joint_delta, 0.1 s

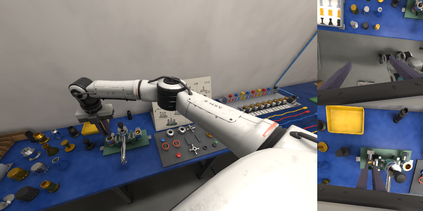R joints 85 -2 -88 53 -95 89 -106, 547 25 124, 0 0 -100, -33 -94 0, 13. L joints 111 80 -80 122 -70 113 -134, 320 360 311, 0 0 -100, 0 -100 0, 128. Torso joints 373. Base. Head -30 40. Camera 144 -42 572, 66 -38 -64, -50 -87 0

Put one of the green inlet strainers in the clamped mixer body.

R500500500500500500500498 E501500
